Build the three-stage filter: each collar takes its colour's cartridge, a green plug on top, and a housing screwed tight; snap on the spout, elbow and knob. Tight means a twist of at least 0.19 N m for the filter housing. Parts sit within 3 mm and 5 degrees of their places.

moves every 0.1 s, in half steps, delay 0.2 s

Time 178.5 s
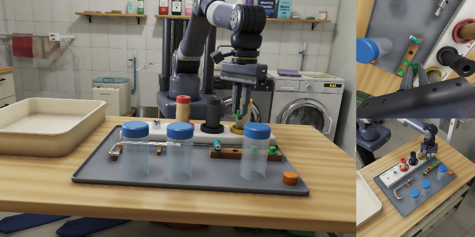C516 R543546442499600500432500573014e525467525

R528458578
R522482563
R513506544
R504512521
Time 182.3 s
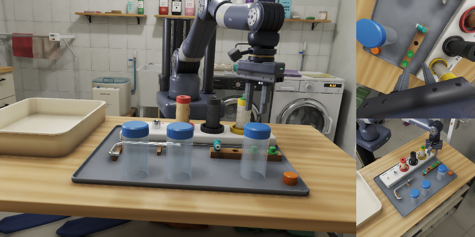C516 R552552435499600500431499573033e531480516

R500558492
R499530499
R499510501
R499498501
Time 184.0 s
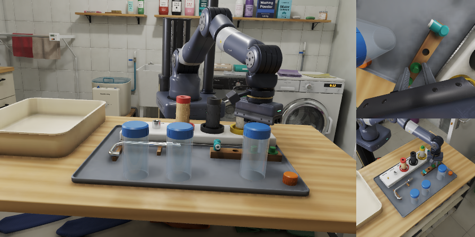C516 R552573431500600500431500573024e531490510

hold
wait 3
R497464506
R493430510
R482412524497496500500
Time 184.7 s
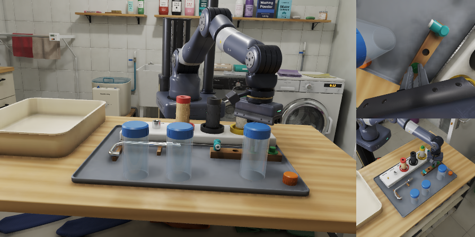C516 R552572432500600501431499573014e531489511

R471416538500490500500
R461420551500488500500
R455430557500486500500
R450438563500484500500
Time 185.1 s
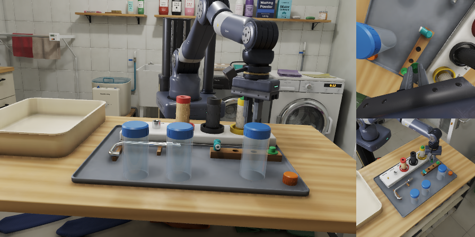C516 R549556436500600499429500570014e529478516

R448444567501484501500
R446446570501484501500
R447456568501484501500
R452478560500486500500
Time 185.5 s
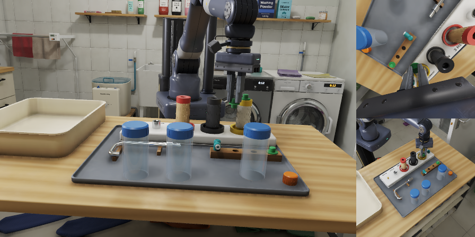C516 R537541451500600499420500560013e521459533

R465498547500490500500
R480504526
hold
R499500501
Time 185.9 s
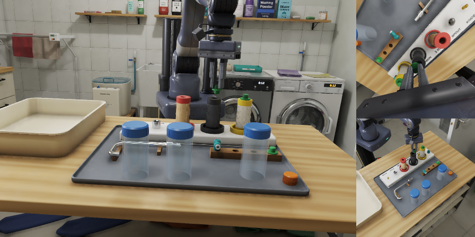C516 R528537462500600499415500553013e517452542

hold
R499500501
R500508500503500500500
R500518497
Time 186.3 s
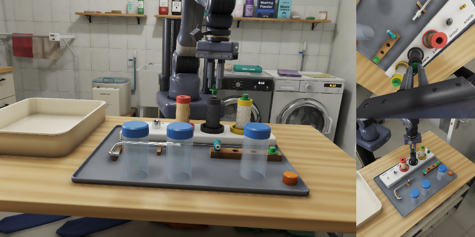C516 R528538462500600499415500553013e517452542

R499522499
R499522501
R500524503
R500528503
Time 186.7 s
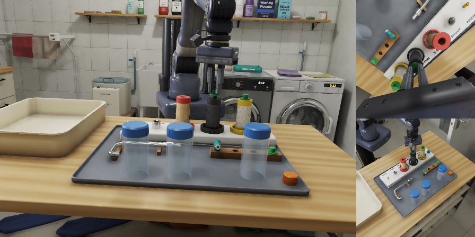C516 R528542462499600501415499553013e517453540

R499530501
R499534501
hold
hold
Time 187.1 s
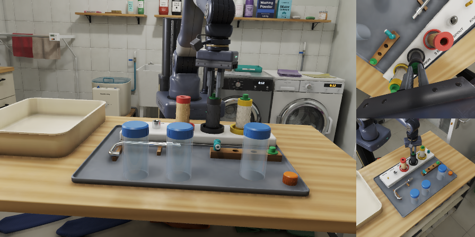C516 R528544462499600500415500553014e517454539

R499534501
hold
R499530501
R499516501
R499502501
R499498501
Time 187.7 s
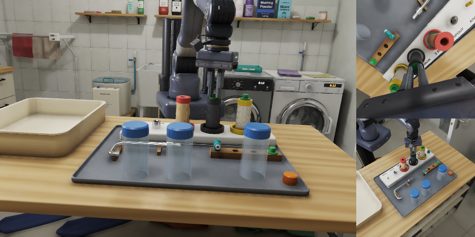C516 R528544462499600500415499553014e517454539

R500498503500500500516
hold
hold
hold
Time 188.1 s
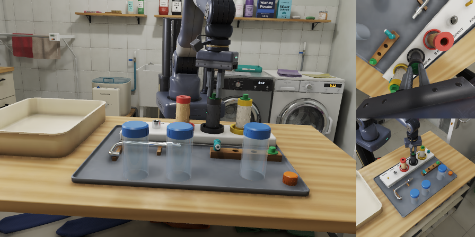C516 R528544462499600500415499553025e517454540

hold
hold
R501466499
R508440491500498500500
R532454473500490500500
